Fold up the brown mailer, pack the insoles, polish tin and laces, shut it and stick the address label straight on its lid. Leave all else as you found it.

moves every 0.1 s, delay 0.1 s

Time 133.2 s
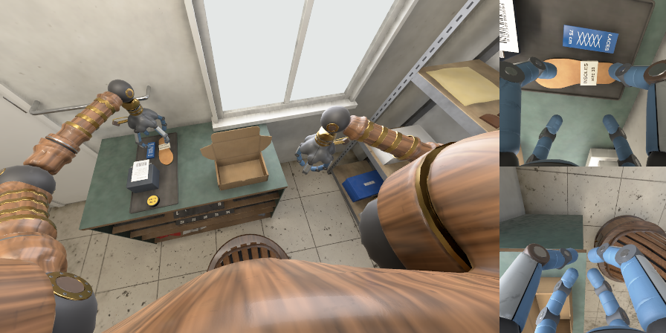C560 R570669347500600500448500415028t500476679i524500679m500524679r476500679e659604293 L380680396499600503409498541108t500564679i564500679m500436679r437500679e359604291

hold
hold
hold
hold
hold
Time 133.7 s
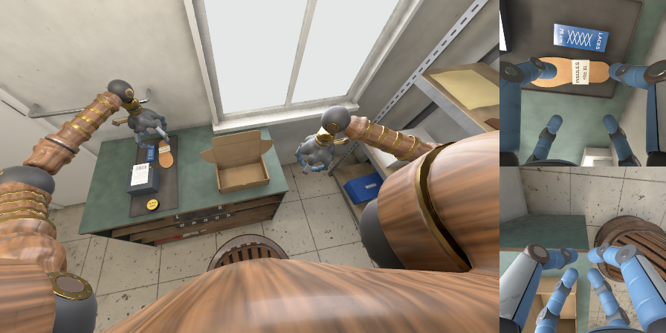C560 R570668347500600500448500415028t500476679i524500679m500524679r476500679e659604294 L380679397499600503409498541108t500564679i564500679m500436679r437500679e359604292

hold
hold
hold
hold
hold
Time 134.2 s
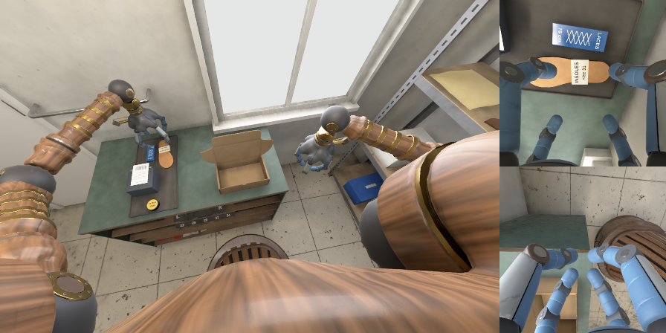C560 R570669347500600500448500415028t500476679i524500679m500524679r476500679e659604294 L380680397499600503409498541108t500564679i564500679m500436679r437500679e359604292

L498515503500503500500t500498500i498500500m500502500r501500500
L497532506500505500500t500496499i494500499m500505499r505500499
L498541506500505500500t500498500i498500500m500502500r501500500
L498540504501504500500
L499535502
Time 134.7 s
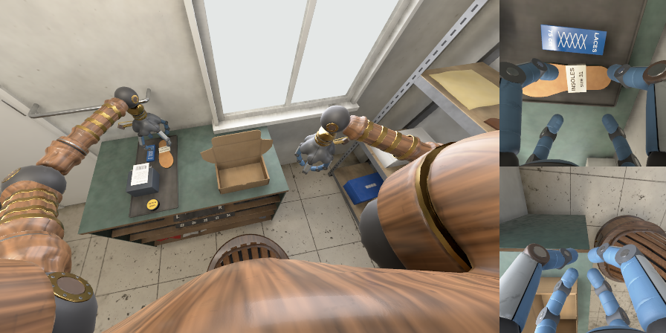C560 R570669347500600500448500415028t500476679i524500679m500524679r476500679e659604294 L379691399500600503411499546102t500561679i560500679m500439678r439500679e363608295

L500527501501501501500i501500500e510508506
L500517499
L499508499
L500503499
hold
